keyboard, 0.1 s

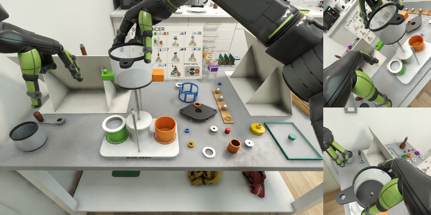R -78 164 404, -30 90 -32, -73 0 68, 96, tips 16 -15 122, 22 110 123, 2 104 127, -9 33 68, -20 33 62. L -224 196 291, 0 100 0, -34 0 -94, 95, tips 15 9 124, 23 -98 127, 7 -104 126, -10 -40 66, -21 -39 60. Base. Head 0 41. Camera 1337, 0 66 75, 100 0 0

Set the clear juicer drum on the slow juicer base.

R> f12 s1 x4
